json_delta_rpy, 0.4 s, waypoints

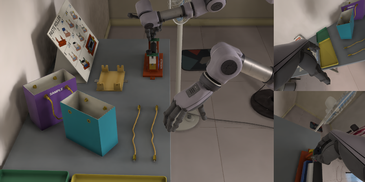R 312 -551 126, 0 0 -100, -58 -81 0, 16, tips 14 31 124, 22 64 126, 5 59 124, -12 43 56, -28 41 51. L 399 322 287, 0 0 -100, -100 0 0, 96, tips 15 12 123, 26 -105 124, 5 -106 125, -16 -106 122, -40 -102 103. Base. Camera 698 1204 1041, -14 -81 -57, -98 19 -3

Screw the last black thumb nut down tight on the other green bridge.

{"right": {"position": {"x": 3.9, "y": -3.3, "z": 0.9}, "rotation": {"roll": 0.1, "pitch": 0.0, "yaw": -35.0}, "grip": 0.01, "thumb": {"thumb_x": 2.9, "thumb_y": 21.0, "thumb_z": -7.0}, "index": {"index_x": -1.0, "index_y": -12.1, "index_z": -4.0}, "middle": {"middle_x": 0.0, "middle_y": -3.9, "middle_z": -2.0}, "ring": {"ring_x": 0.2, "ring_y": -0.8, "ring_z": 0.7}, "little": {"little_x": 0.2, "little_y": 0.1, "little_z": 0.0}}, "left": {"position": {"x": 1.3, "y": -1.3, "z": 0.2}, "rotation": {"roll": -0.1, "pitch": 0.0, "yaw": 0.0}}, "base": {"forward": -0.1, "left": 0.0, "turn_left": 0.0}}
